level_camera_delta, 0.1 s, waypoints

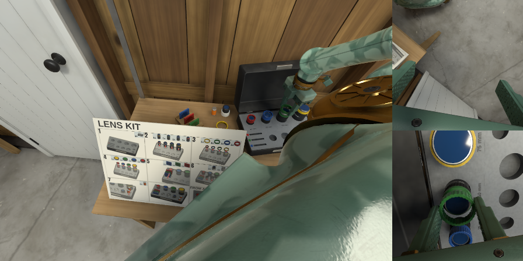R 369 534 485, 0 100 0, 29 0 -96, 44. L -414 316 -13, 0 100 -1, -91 -1 -42, 110. Base. Head -42 55. Camera 1444, 0 82 57, 100 0 0

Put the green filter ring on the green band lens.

R500511501500500500490 L500500500 B500500500 E501500
